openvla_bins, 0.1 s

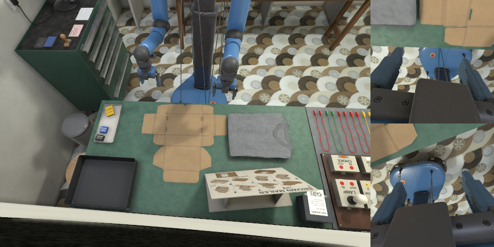R -206 -246 1157, 6 44 90, -97 -18 15, 94. L 209 -155 1047, 6 44 90, -97 -18 15, 94. Base. Camera 1088, -6 -44 -90

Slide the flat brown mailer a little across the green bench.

128 128 128 128 128 128 255 128 128 128 128 128 128 255 138 110 135
